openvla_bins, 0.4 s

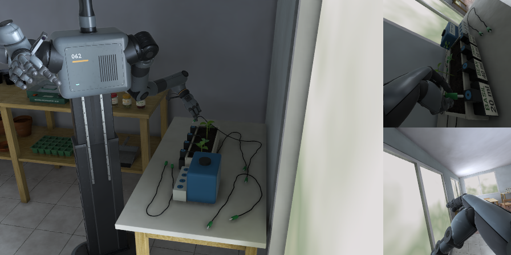R -409 -135 1035, 75 63 -20, -24 -2 -97, 96, tips 17 -13 122, 29 106 123, 6 107 125, -18 107 121. L 27 -55 2098, 45 79 41, -34 -28 90, 1, tips 16 -34 123, 24 -57 125, 6 -45 64, -14 -42 56. Base. Camera 997, 1 -90 -43

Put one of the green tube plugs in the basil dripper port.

128 128 128 128 128 128 255 128 128 128 128 128 128 128 128 128 128 128 128 119 124 125 132 138 70 0 128 128 128 128 128 128 128 128 128 128 128 128 128 128 128
